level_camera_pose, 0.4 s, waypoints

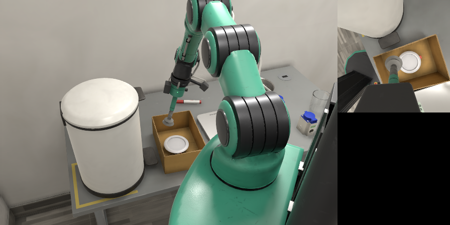R -12 795 890, -23 97 -11, 3 12 99, 40. Camera 982, -1 64 77, 100 1 0
R497699473477597489503512599040

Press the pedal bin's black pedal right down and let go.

done
